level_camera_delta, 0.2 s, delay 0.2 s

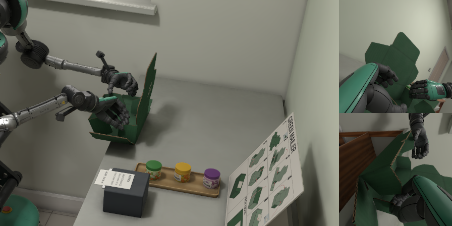R -64 913 1674, 75 65 -11, 15 -1 99, 0, tips 14 40 124, 18 53 125, 3 53 125, -13 48 121, -27 50 110. L -90 876 1884, -14 12 -98, -88 44 18, 52, tips 15 -14 125, 21 -80 125, 4 -80 125, -12 -81 122, -27 -83 109. Base. Camera 975, 5 45 89, 99 -11 0

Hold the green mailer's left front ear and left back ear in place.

R500509499500500503501t501523490i502484492m501495497r500501501l500500500 L519503498499500498501t499500500i500501500m500500500r500500500l500500500 B500500500
